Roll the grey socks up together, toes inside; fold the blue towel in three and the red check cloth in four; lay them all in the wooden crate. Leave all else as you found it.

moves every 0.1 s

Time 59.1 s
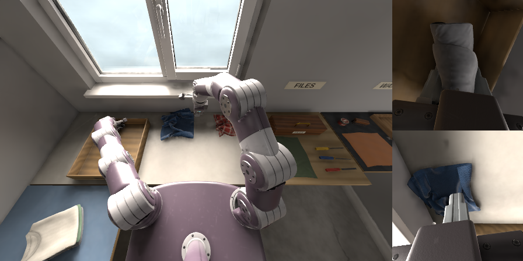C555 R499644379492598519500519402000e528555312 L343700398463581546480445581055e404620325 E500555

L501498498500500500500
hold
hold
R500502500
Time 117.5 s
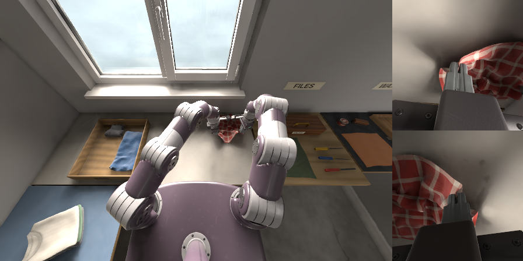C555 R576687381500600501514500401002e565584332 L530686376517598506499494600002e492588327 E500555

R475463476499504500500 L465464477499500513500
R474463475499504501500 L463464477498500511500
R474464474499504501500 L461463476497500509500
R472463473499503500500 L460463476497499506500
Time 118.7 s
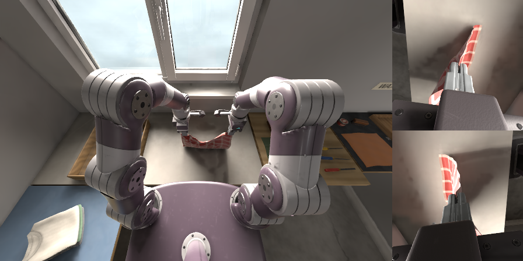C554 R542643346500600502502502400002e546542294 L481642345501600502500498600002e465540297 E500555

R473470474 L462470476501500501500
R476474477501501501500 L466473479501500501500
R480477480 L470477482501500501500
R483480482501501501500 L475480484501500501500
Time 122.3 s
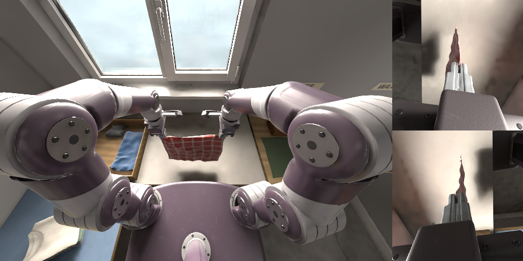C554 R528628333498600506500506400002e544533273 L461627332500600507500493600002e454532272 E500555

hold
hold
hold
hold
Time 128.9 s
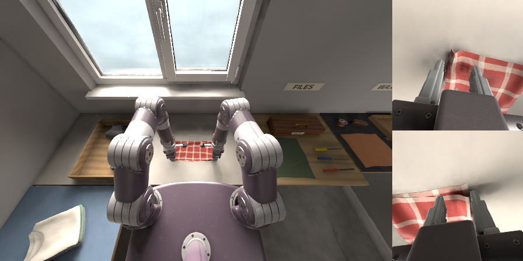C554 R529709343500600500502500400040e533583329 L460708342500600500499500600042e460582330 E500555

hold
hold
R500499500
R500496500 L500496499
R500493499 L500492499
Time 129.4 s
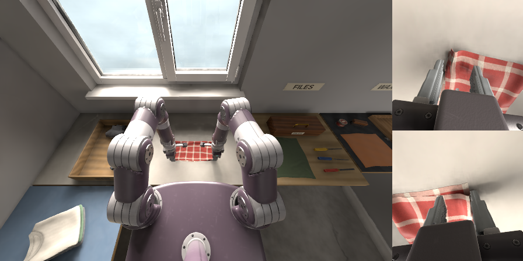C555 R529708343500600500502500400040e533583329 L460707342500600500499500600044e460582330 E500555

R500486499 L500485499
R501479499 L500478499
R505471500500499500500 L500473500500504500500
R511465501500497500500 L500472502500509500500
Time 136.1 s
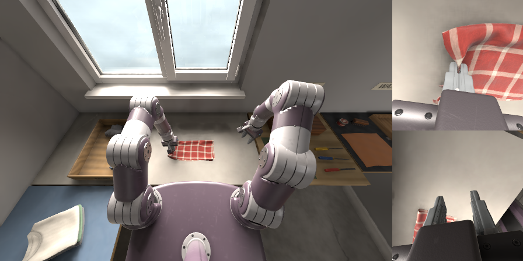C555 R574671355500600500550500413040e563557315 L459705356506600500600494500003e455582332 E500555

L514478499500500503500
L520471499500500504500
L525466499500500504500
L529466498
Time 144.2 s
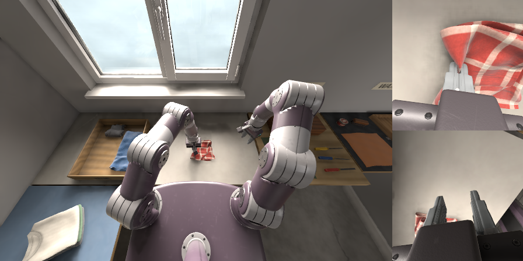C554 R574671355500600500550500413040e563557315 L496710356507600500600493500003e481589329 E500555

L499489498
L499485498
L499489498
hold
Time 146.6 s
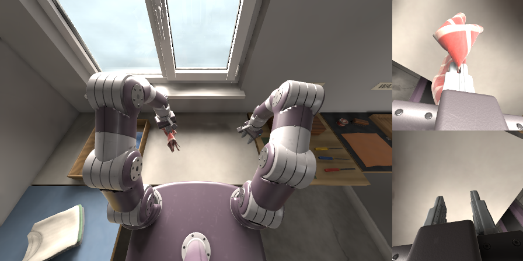C554 R574671355500600500550500413040e563557315 L457653358501600500587499550003e455547308 E500555

L438484502501478501500
L437486502502479501500
L437489502502479502500
L435491503503479502500
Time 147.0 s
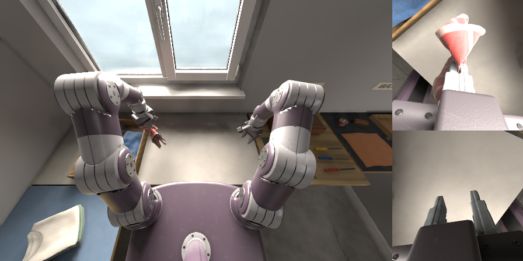C554 R574671355500600500550500413040e563557315 L430647358500600502567498575003e443546305 E500555

L436493503504480502500
L435494503505479503500
L435496502505479503500
L435498502506481503500
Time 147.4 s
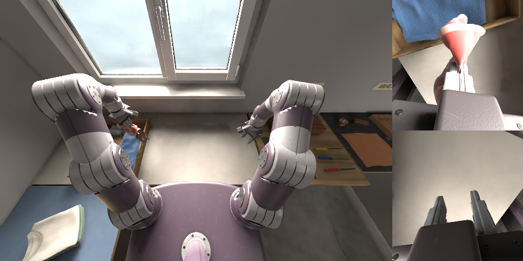C554 R574671355500600500550500413040e563557315 L403645359496600508542495591003e431548304 E500555

L435500502506482504500
L434501502506483505500
L435501502506485505500
L436503502506487505500
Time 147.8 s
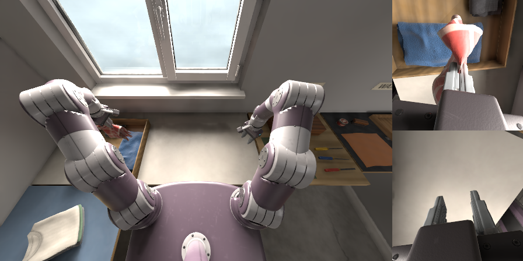C554 R574671355500600500550500413040e563557315 L376646360488598514519488597003e419553305 E500555

L438505502506488505500
L444509502505490504500
L450515501504492504500
L458521500503495503500
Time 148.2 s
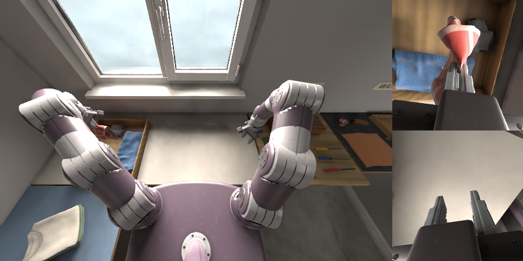C554 R574671355500600500550500413040e563557315 L352650361481597518506483598003e408564307 E500555

L465525498501496502500
L473529495500497500500
L480533492499498499500
L487537488497499498500
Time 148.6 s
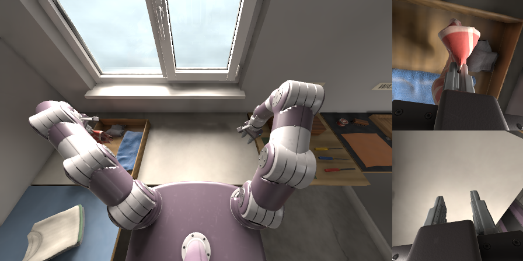C554 R574671355500600500550500413040e563557315 L340662359481597517502483599003e399576309 E500555

L493539483496500497500
L498539479496500496500
L500538475496499495500
L501536472495499495500
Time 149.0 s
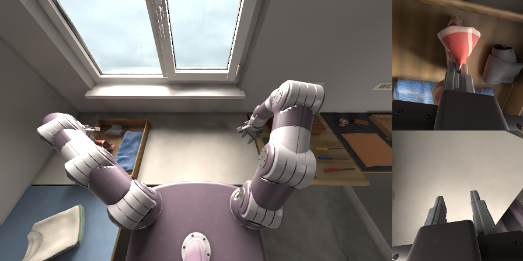C554 R574671355500600500550500413040e563557315 L338680351487599510501489599003e393588309 E500555

L500532470495500495500
L501529469496500495500
L501526469496499496500
L501524471497500497500
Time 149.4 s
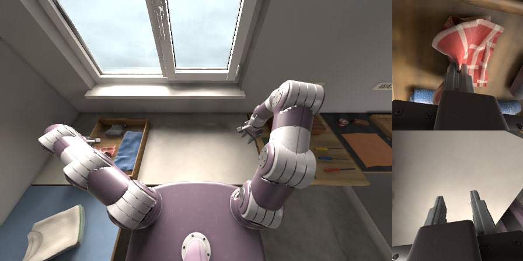C554 R574671355500600500550500413040e564557315 L338693338494600504500496600003e389595305 E500555

L501521474497500497500
L501517479
L501513484498500498500
L501510487
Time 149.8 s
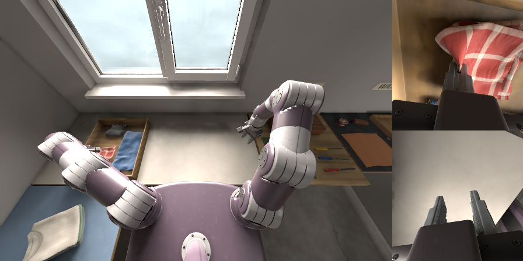C554 R574671355500600500550500413040e563557315 L338701329499600501500499600003e386600302 E500555

L500508490499500499500
L501506493
L501503495
hold
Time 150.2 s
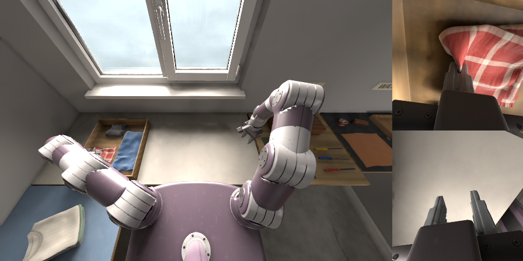C554 R574671355500600500550500413040e564557315 L338705326500600500500500600003e385602301 E500555

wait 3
L501499499
L502499499
hold
hold
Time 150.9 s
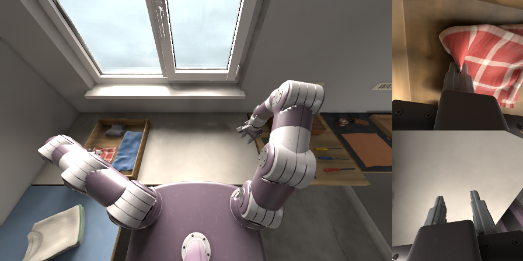C554 R574671355500600500550500413040e563557315 L338705326499600500500500600003e385602301 E500555

hold
L501499499500499499537
hold
L501499499500500500500
L501498499
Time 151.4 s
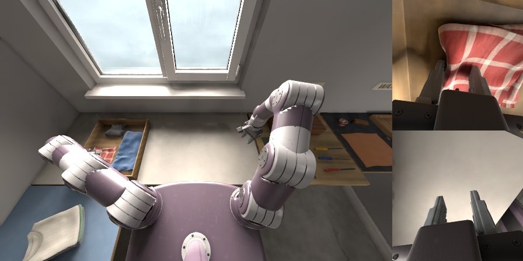C554 R574671355500600500550500413040e564557315 L338705326500600500500500600040e385602301 E500555

hold
hold
L501497499
L501493499
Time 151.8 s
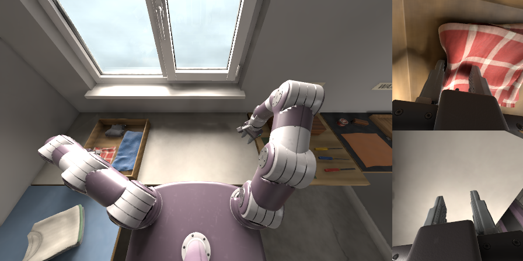C554 R574671355500600500550500413040e563557315 L338704326500600500500500600040e385602301 E500555

L501487499
L501480499
L501472499
L501466499
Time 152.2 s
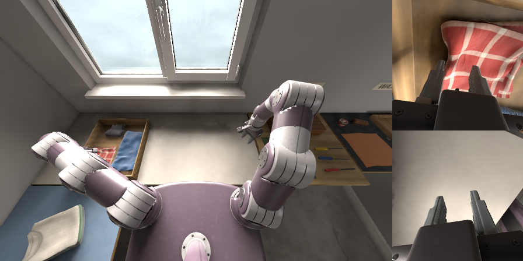C554 R574671355500600500550500413040e564557315 L338697326500600500500500600040e386595300 E500555

L501460498
L502454495500499500500
L504451487500497500500
L506451478500494500500
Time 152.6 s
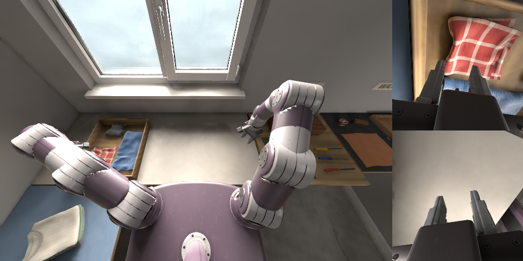C554 R574671355500600500550500413040e564557315 L339678323499600500498500600040e389580297 E500555

L509456470499492499500
L511463465499491499500
L510473468500492499500
L507482476500494499500
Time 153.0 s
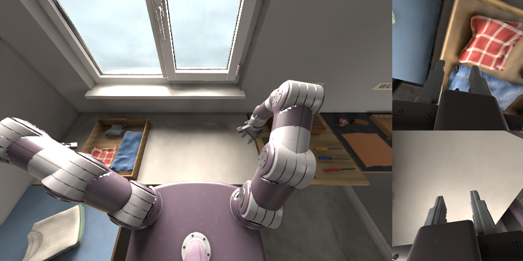C554 R574671355500600500550500413040e563557315 L343662311499600501486499599040e395565288 E500555

L504490486499496499500
L502496493
hold
hold
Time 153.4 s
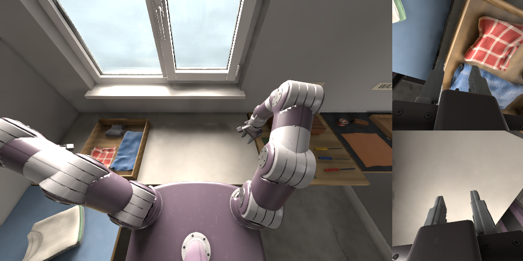C554 R574671355500600500550500413040e563557315 L344660307500600500482500598040e396562286 E500555

hold
hold
hold
hold
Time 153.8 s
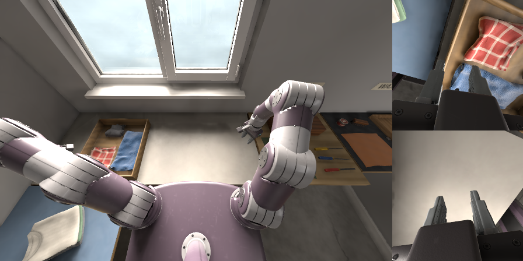C554 R574671355500600500550500413040e563557315 L344660307500600500482500598040e396562286 E500555

hold
hold
hold
hold
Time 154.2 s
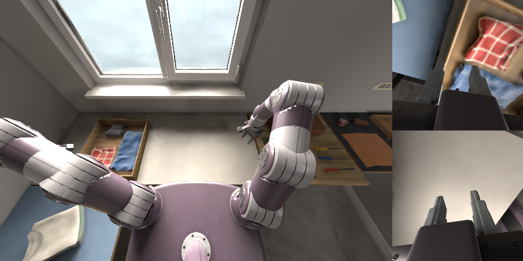C554 R574671355500600500550500413040e563557315 L344660307500600500482500598040e396562286 E500555

done
